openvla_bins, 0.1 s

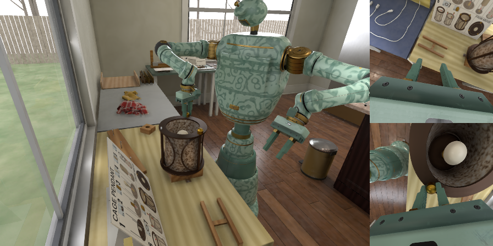R 11 -47 1043, -2 89 45, -72 30 -63, 24. L 309 100 733, -56 82 8, -48 -40 78, 47. Base. Camera 698, 2 -89 -45

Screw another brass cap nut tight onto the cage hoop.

128 128 128 127 165 147 0 128 128 128 128 128 128 108 128 128 128
